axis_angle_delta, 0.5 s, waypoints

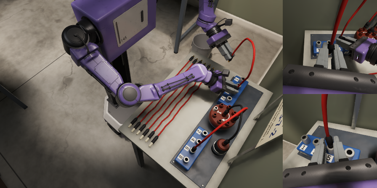R 619 171 88, 76 49 -42, 55 -84 0, 21. L 513 252 173, 88 -19 -43, -21 -98 0, 14. Base. Camera 645 -455 867, -37 34 -86, 73 69 -4

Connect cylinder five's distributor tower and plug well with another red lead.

right position: -2.3 -1.8 1.1; rotation: -0.02 0.11 0.99 0.5
left position: 0.3 -0.9 0.0; rotation: -0.01 0.01 1.00 1.0; gripper: 0.0
base: 0.0 0.0 0.0
